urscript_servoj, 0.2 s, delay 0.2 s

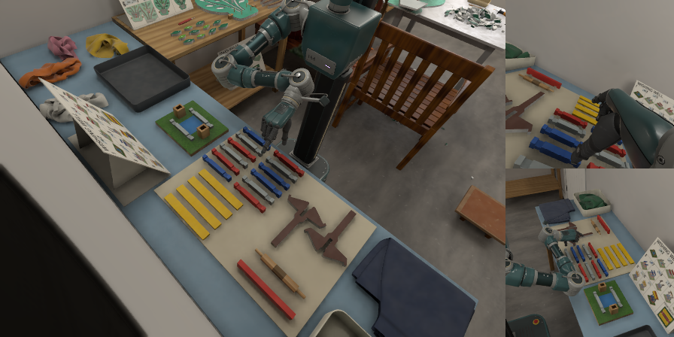R joints 63 13 -78 122 7 -101 89, 482 132 170, 39 22 -90, 92 -3 39, 72, tips 15 -12 123, 15 106 124, 6 44 75, -10 40 67, -22 39 60. Torso joints 638. Base. Camera 958 439 835, -44 -36 -82, -70 72 6
servoj([1.1005, 0.2305, -1.3629, 2.1371, 0.1147, -1.7626, 1.5579])
rq_move(64)
set_thumb([0.015, -0.012, 0.123])
set_index([0.015, 0.106, 0.124])
set_middle([0.006, 0.044, 0.075])
set_ring([-0.010, 0.040, 0.067])
set_little([-0.022, 0.039, 0.060])
set_torso([0.638])
set_base([0.000, 0.000, 0.0000])

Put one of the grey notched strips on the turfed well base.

servoj([1.0940, 0.2248, -1.3643, 2.1404, 0.1259, -1.7914, 1.5866])
set_index([0.016, 0.106, 0.124])
set_middle([0.006, 0.043, 0.075])
set_ring([-0.010, 0.041, 0.066])
set_little([-0.021, 0.039, 0.060])
